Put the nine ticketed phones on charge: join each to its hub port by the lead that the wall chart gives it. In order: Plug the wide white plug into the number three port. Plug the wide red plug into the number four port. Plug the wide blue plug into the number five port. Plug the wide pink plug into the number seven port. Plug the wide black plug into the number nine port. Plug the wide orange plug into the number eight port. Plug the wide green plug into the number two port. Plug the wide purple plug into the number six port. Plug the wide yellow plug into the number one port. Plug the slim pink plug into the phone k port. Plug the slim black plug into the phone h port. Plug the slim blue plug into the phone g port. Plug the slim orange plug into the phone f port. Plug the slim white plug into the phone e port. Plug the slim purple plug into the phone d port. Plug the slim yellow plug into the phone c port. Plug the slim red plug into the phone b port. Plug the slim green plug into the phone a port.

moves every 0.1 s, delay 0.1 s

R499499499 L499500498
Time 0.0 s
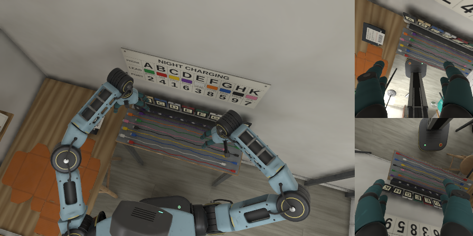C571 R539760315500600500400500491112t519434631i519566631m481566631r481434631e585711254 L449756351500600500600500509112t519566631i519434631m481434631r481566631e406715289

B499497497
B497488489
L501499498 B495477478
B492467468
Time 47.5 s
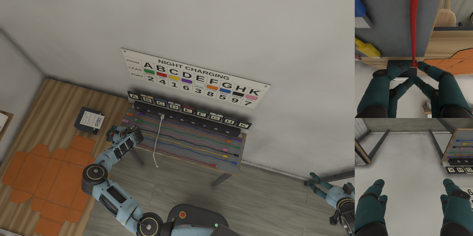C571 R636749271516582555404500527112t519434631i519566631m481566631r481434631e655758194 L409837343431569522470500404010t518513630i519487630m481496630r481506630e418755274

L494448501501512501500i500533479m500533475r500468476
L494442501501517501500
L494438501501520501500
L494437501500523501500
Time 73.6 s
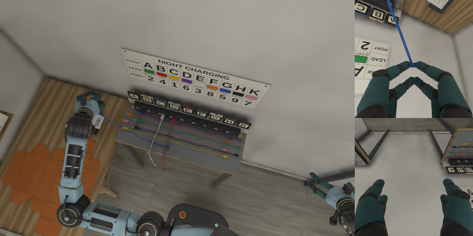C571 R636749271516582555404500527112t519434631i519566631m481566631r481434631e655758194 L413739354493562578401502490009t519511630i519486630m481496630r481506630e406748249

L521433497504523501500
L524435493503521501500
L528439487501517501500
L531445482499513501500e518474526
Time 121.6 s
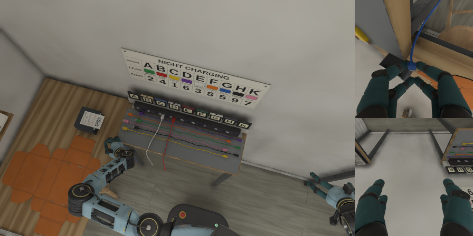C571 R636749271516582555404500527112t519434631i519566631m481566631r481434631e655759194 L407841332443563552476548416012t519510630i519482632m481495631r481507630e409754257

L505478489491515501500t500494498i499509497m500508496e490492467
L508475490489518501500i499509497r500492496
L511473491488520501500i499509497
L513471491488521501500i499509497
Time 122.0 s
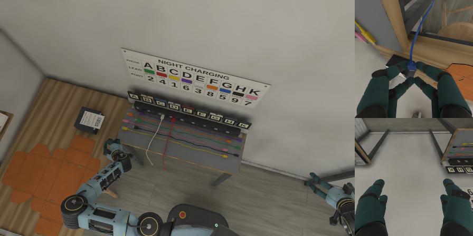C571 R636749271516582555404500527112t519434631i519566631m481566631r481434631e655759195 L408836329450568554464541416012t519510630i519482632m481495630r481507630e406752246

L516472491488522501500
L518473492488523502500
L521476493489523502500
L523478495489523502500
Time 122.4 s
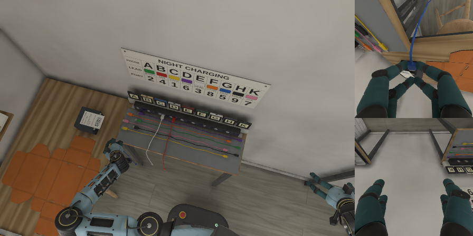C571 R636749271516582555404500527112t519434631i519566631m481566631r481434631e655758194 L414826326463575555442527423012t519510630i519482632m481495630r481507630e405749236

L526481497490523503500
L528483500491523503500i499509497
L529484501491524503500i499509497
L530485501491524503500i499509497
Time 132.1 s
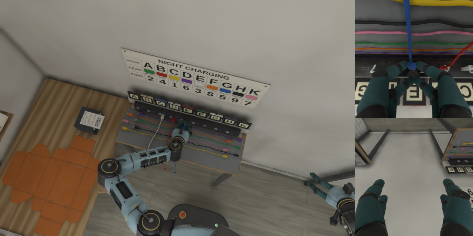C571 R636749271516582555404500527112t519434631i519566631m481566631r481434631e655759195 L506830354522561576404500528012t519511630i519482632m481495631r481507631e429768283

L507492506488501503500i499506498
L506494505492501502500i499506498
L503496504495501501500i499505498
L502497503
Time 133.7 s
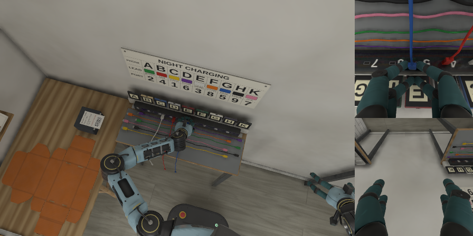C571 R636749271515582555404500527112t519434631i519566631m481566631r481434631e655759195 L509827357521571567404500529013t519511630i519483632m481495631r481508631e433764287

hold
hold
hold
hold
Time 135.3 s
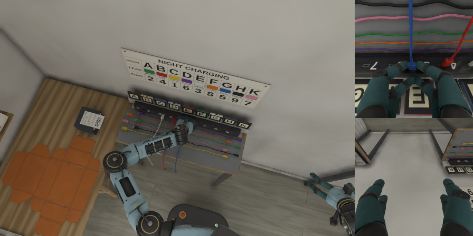C571 R636749271515582555404500527112t519434631i519566631m481566631r481434631e655759195 L509828358517580558404500529013t519511630i519483632m481495631r481508631e436763289

L500498501
L500497500
L499496500
hold
L499497500
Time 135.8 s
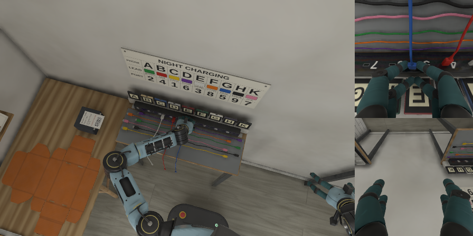C571 R636749271515582555404500527112t519434631i519566631m481566631r481434631e655759195 L509827358517580558404500529012t519511630i519483632m481495631r481508631e436762289

L499497500
hold
hold
hold
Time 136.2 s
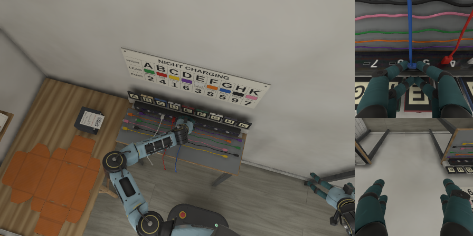C571 R636749271515582555404500527112t519434631i519566631m481566631r481434631e655759194 L509826358517580558404500529013t519511630i519483632m481495631r481508631e435762289

hold
L500499499
hold
hold
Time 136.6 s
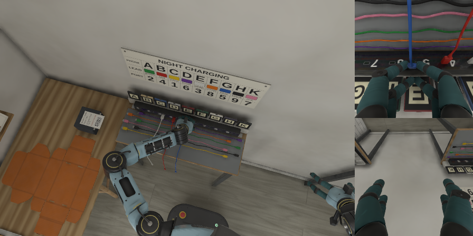C571 R636749271515582555404500527112t519434631i519566631m481566631r481434631e655759195 L509826358517580558404500529013t519511630i519483632m481495631r481508631e435762289

L500499500
hold
L500498500
hold
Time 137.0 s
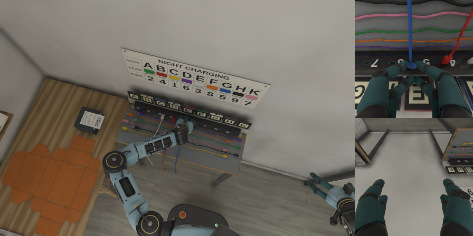C571 R636749271515582555404500527112t519434631i519566631m481566631r481434631e655759195 L509826358517580558404500529013t519511630i519483632m481495631r481508631e435762289

L499498499
L498499497
L498499495
L497501493502500499500
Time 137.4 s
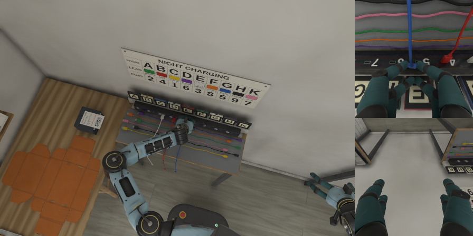C571 R636749271515582555404500527112t519434631i519566631m481566631r481434631e655759195 L509825358517580558404500529013t519511630i519483632m481495631r481508631e435762289

L496503494506500498500
L494505495509500496500
L494506496511501495500
L493506497512501494500
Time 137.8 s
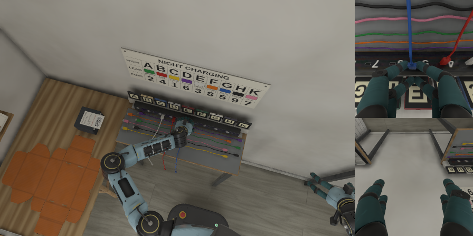C571 R636749271515582555404500527112t519434631i519566631m481566631r481434631e655759195 L508826357519576562404500529013t519511630i519483632m481495631r481508631e433763287

L494506497513501494500
L494507497514501494500
L494507497513501494500
L494507497513501495500
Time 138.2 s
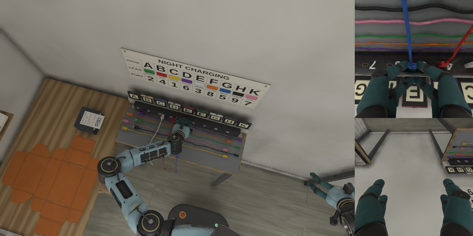C571 R636749271515582555404500527112t519434631i519566631m481566631r481434631e655759195 L507828356523568570405502530013t519511630i519483632m481495631r481508631e429766284

L495505497510501496500
hold
L498501498503500498500
hold
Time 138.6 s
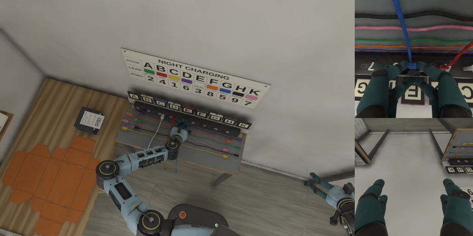C571 R636749271515582555404500527112t519434631i519566631m481566631r481434631e655759195 L505830356527556578405503531013t519511630i519483632m481495631r481508631e427769281

hold
hold
hold
L500500500502500499500
L500501500503501499500
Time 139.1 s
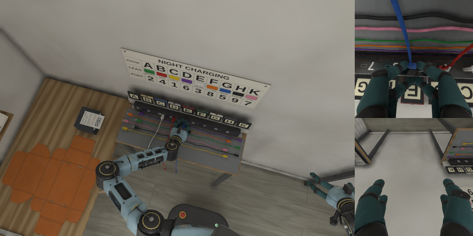C571 R636749271515582555404500527112t519434631i519566631m481566631r481434631e655759195 L505830356528555579405503531013t519511630i519483632m481495631r481508631e427769280

L500502500505501498500
L500502500505501498500
L500501500504501498500
L500500501
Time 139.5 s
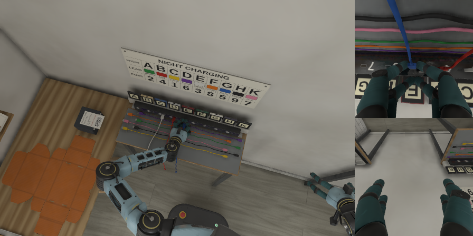C571 R636749271515582555404500527112t519434631i519566631m481566631r481434631e655759195 L505831356529551581405504532013t519511630i519483632m481495631r481508631e427770280

L500500502
L500500503501500500500e502498503
L501500503i499504498r500498499
L501500504
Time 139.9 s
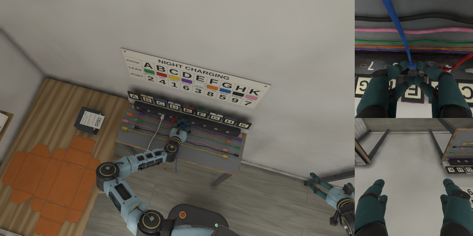C571 R636749270515582555404500527112t519434631i519566631m481566631r481434631e655759195 L505831356530549582406504533013t519511630i519483632m481495631r481507630e427771280

L501500504
hold
L501499504r500500501
L501498504
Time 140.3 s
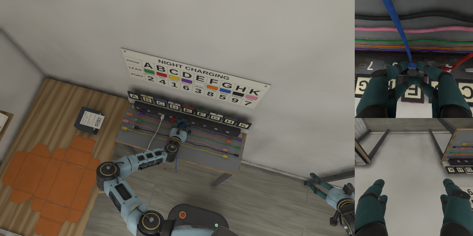C571 R636749270515582555404500527112t519434631i519566631m481566631r481434631e655758194 L505830357530549582406504533013t519511630i519482631m481495631r481507630e428770280

hold
L501498502i499506499r500496499
Lt500498500i500505500r500497499
Li499505499r500495498
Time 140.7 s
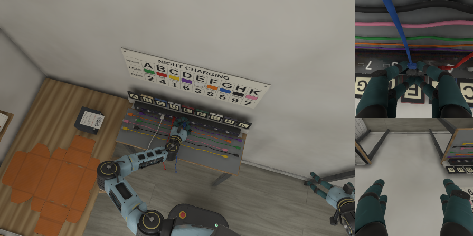C571 R636749271515582555404500527112t519434631i519566631m481566631r481434631e655759194 L506830358530549582406504533013t519511630i519482631m481495630r481508631e428770280

hold
hold
hold
hold
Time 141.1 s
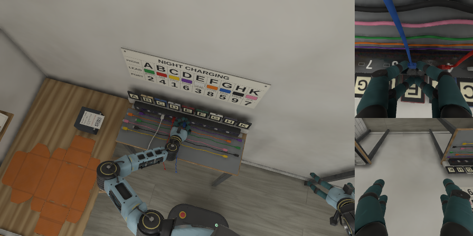C571 R636749271515582555404500527112t519434631i519566631m481566631r481434631e655759195 L506830358530549582406504533013t519511630i519483632m481495630r481508631e428770280

hold
hold
hold
hold
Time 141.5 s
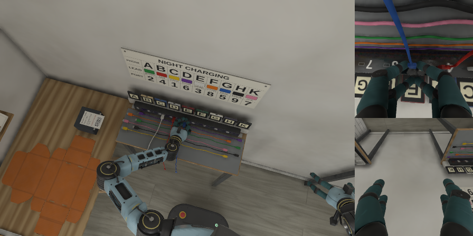C571 R636749271515582555404500527112t519434631i519566631m481566631r481434631e655759195 L506830358530549582406504533013t519511630i519483632m481495630r481508631e428770280

hold
L499499498
L499499497t500493497i499508497m500508496r500492496
L500498497498500501500t500490495i499511496m500511494r500488494
L502497497494500503500i499511496
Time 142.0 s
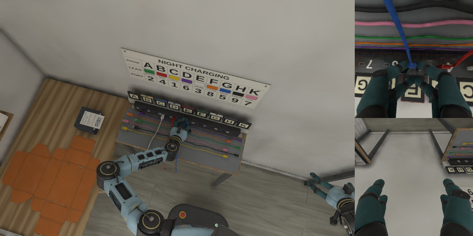C571 R636749271515582555404500527112t519434631i519566631m481566631r481434631e655759195 L505830357530549582406504533012t519511630i519483632m481495630r481508631e428770280

L504496498490500505500t500491496i499511497m500511495
L506495499487500506500i499512497
L507494500485500507500i499512496
L508494501484500507500i499513496
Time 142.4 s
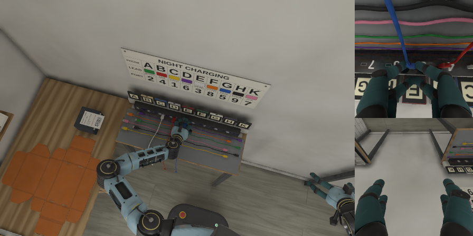C571 R636749271516582555404500527112t519434631i519566631m481566631r481434631e655759195 L506829357528557577405502532011t519509629i519482632m481496630r481507630e428768282

L507495501485501507500i499514496
L507495501488501506500i498514496
L504496502492500504500i498514496
L503497502i498514495
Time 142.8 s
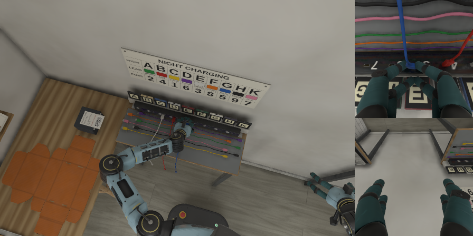C571 R636749271516582555404500527112t519434631i519566631m481566631r481434631e655759195 L509828357523571567405500532011t519508629i519482632m481496630r481507630e432764286

L501499503498500501500i498514495
L500499503t500493497i498514495
Lt500494497i498513495
Li498513495
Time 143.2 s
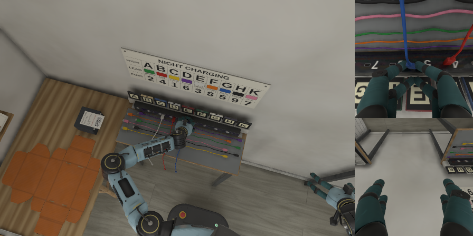C571 R636749270515582555404500527112t519434631i519566631m481566631r481434631e655759195 L509827358522574564405500533011t519509629i519482632m481496630r481507630e434763288

L501499502i498513495
L500498502i498513496
Li498512496
L500497501i498512496
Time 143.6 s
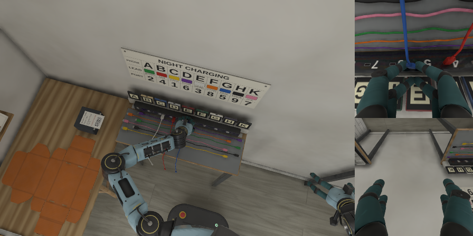C571 R636749270515582555404500527112t519434631i519566631m481566631r481434631e655759195 L510827358522574564406500533011t519509629i519482632m481496630r481507630e434763288

L500497501i498512496
L500496501i498512496
Li498512496
Lt500493497i498512496
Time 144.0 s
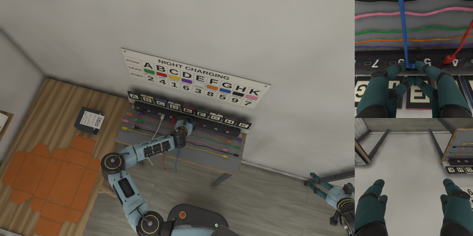C571 R636749271515582555404500527112t519434631i519566631m481566631r481434631e655759194 L510826358522574563405500533011t519509629i519482632m481496630r481507630e434763288

Li498513496
Li498513496
Li498513496
Li498513496
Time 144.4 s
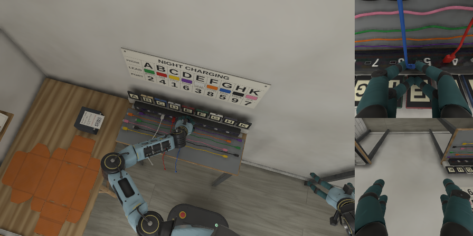C571 R636749271515582555404500527112t519434631i519566631m481566631r481434631e655759195 L510826358522574563405500533011t519509629i519482632m481496630r481507630e434763288

Li498513496
Li498513496
Li498513496
Li498513496
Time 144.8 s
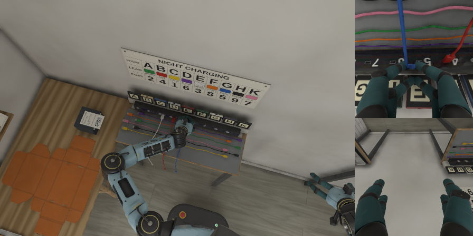C571 R636749271515582555404500527112t519434631i519566631m481566631r481434631e655759195 L510826358522574563405500533011t519509629i519482632m481496630r481507630e434763288

Li498513496
Li498513496
Li498513496
Li498513496
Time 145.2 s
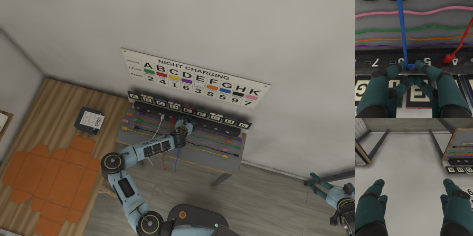C571 R636749271515582555404500527112t519434631i519566631m481566631r481434631e655759195 L510826358522574563405500533011t519509628i519482632m481496630r481507630e434763288

Li498513496
Li498513496
Li498513496
Li498513496
Li498513496
L499499499i498513496
L499499497i498513496
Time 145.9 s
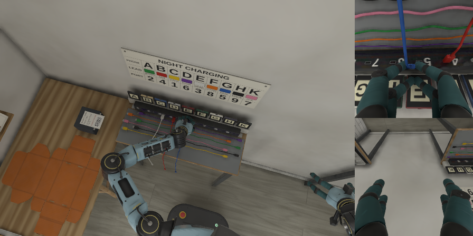C571 R636749271515582555404500527112t519434631i519566631m481566631r481434631e655759195 L510826358522574563405500533011t519509629i519482632m481496630r481507630e434763288

L498500495502500499500i498513496
L497501494503500498500i498513496
L495503494506500497500i498513496
L494504495510500496500i498513496
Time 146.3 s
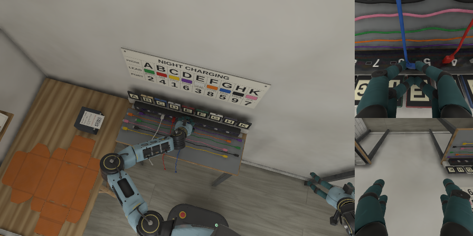C571 R636749271515582555404500527112t519434631i519566631m481566631r481434631e655759195 L509826357522573565405500533011t519509629i519482632m481496630r481507630e433763287

L493505496512500494500i498513496
L492506497513501494500i498513495
L492507497514501493500i498513495
L492507497514501494500i498513495
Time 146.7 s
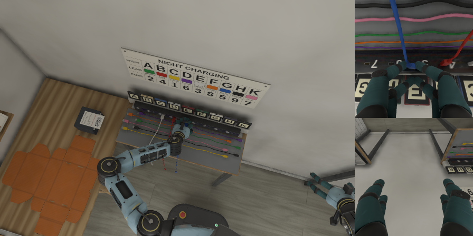C571 R636749271515582555404500527112t519434631i519566631m481566631r481434631e655759195 L507828357527562573406501533011t519509629i519482632m481496630r481507630e429765284

L493507497514501494500i498513496
L494506497513501494500i498513496
L495505497510500495500i498513496
L496503498507500496500i498513496
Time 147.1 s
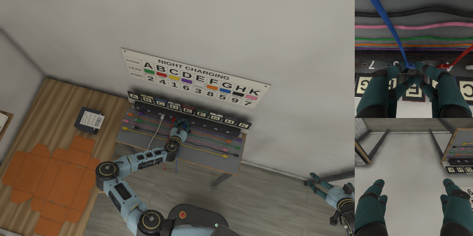C571 R636749271515582555404500527112t519434631i519566631m481566631r481434631e655759195 L505830356531549581406503534011t519509629i519482632m481496630r481507630e427769280

L498501499504500498500i498513496
L499500499i498513496
Li498513495
Li498513495
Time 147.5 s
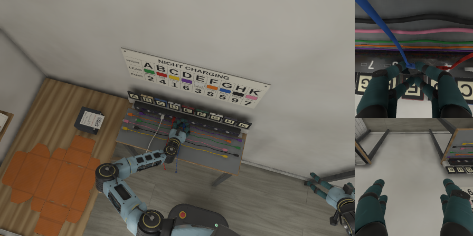C571 R636749271515582555404500527112t519434631i519566631m481566631r481434631e655759195 L505830356532545584406503534011t519509629i519482632m481496630r481507630e426771278

Li498513495
Li498513496
Li498513496
L499500500500501500500i498513496
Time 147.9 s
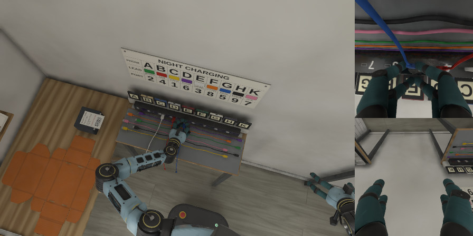C571 R636749271515582555404500527112t519434631i519566631m481566631r481434631e655759195 L505830356532545584406503534011t519509629i519482632m481496630r481507630e426771278

L499500500500502500500i498513496
L499500501500503500500i498513496
L500500501500503500500i498513495
L501500501500504500500i498513495
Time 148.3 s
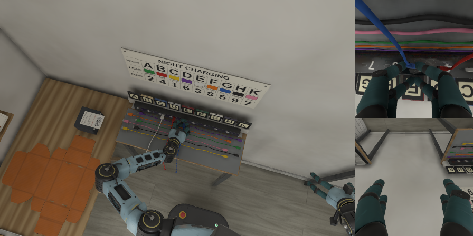C571 R636749271515582555404500527112t519434631i519566631m481566631r481434631e655759195 L505830356534545583407503536011t519509629i519482632m481496630r481507630e426771278

L501500501i498513495
L500500501500503500500i498513496
Li498513496
Li498513496
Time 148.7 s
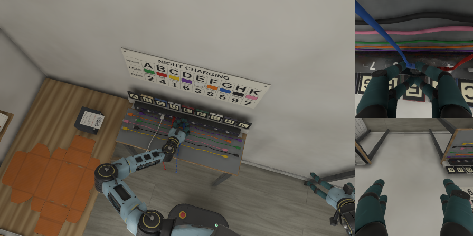C571 R636749271515582555404500527112t519434631i519566631m481566631r481434631e655759195 L505831357536545582408503539011t519509629i519482632m481496630r481507630e426771278

Li498513496
Li498513496
Li498513496
Li498513496
Li498513495
L500500500i498513495
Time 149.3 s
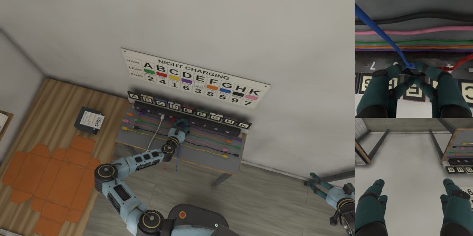C571 R636749271515582555404500527112t519434631i519566631m481566631r481434631e655759195 L505831357537545581408503540011t519509629i519482632m481496630r481507630e426771278

L500499499i498513495
L500498498i498513496
L500497498498500501500i498513496e500493503
L501495498495500502500i498513496
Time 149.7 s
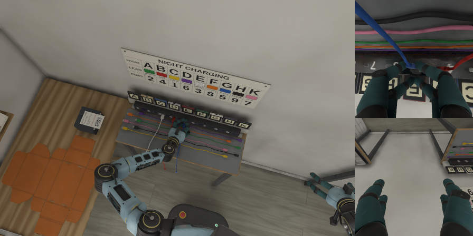C571 R636749271515582555404500527112t519434631i519566631m481566631r481434631e655759194 L505830357537545581408503540011t519509629i519482632m481496630r481507630e426771278

L503494499491501504500i498513496
L506494500487501506500i498513496
L507494501485501506500i498513496
L508494502485501506500i498513496
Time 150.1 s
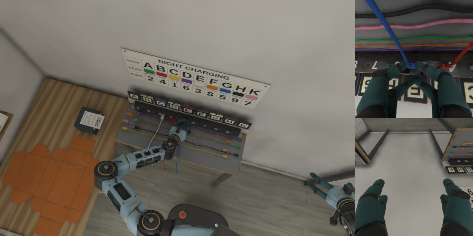C571 R636749271516582555404500527112t519434631i519566631m481566631r481434631e655759195 L506829356535553577408503540011t519509629i519482632m481496630r481507630e426767280

L507494501485501506500i498513496
L507495501487501506500i498513495
L505496502491501504500i498513495
L503497502i498513495
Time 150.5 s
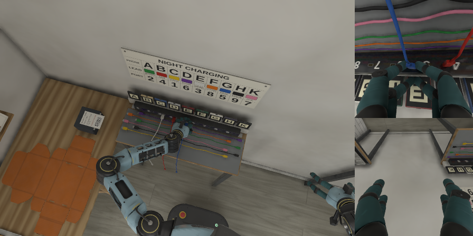C571 R636749271516582555404500527112t519434631i519566631m481566631r481434631e655759195 L508828357532568567409503540011t519509629i519482632m481496630r481507630e429762284

L501498502i498513496
L500499502i498513496
L500499502i498513496
L500499502i498513496
